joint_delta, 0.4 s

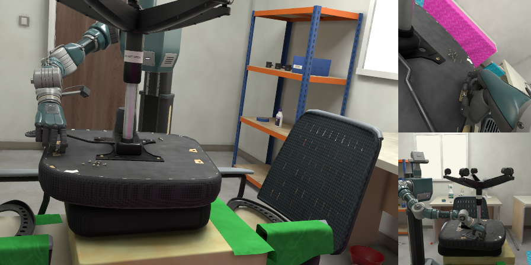R joints 63 1 -64 47 62 -47 -13, 695 139 818, 6 6 -100, 65 76 9, 4, tips 13 33 106, 23 60 108, 7 45 74, -10 41 66, -22 39 60. Torso joints 672. Camera 1526 888 1144, -91 -37 -21, -40 91 11

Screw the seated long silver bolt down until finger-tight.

R500500500500500500500496t498507499i501491499r500500499l500500500
